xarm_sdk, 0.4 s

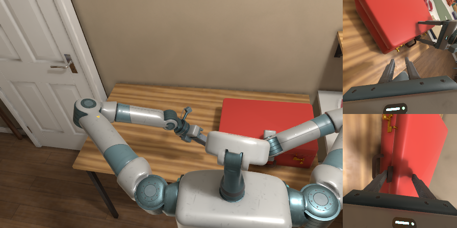R 540 -174 905, 64 -6 -77, 77 -6 64, 89. L 488 88 951, 10 -65 -76, -43 -71 55, 37. Base. Camera -353 27 2050, 67 18 -72, 14 -98 -11
right.set_servo_cartesian([539.6, -173.9, 904.6, 140.3, 0.3, 85.2])
right.set_gripper_position(590)
left.set_servo_cartesian([487.5, 88.3, 951.1, 143.8, -20.7, -16.7])
left.set_gripper_position(247)
base.move(0.0, 0.0, 0.0)

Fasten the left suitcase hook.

right.set_servo_cartesian([540.1, -173.6, 904.8, 140.2, 0.2, 85.2])
right.set_gripper_position(587)
left.set_servo_cartesian([488.9, 66.5, 911.7, 130.3, -19.6, 1.2])
base.move(-0.1, 0.0, 0.0)
